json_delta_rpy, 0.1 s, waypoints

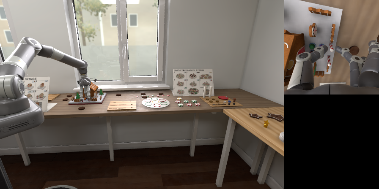R 604 333 75, 1 -11 -99, -63 -77 8, 23, tips 0 -24 176, 30 115 165, 0 22 178, -30 113 167. Base. Camera 15 -875 505, 70 64 -32, 67 -74 -1

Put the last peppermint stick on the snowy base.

{"arm": {"position": {"x": -10.0, "y": -9.7, "z": 42.8}, "rotation": {"roll": 0.7, "pitch": 0.0, "yaw": -0.1}, "thumb": {"thumb_x": 0.0, "thumb_y": -0.4, "thumb_z": -0.1}, "index": {"index_x": 0.0, "index_y": 8.0, "index_z": -6.1}, "middle": {"middle_x": 0.0, "middle_y": 0.3, "middle_z": 0.0}, "ring": {"ring_x": 0.0, "ring_y": 12.0, "ring_z": -9.3}}}
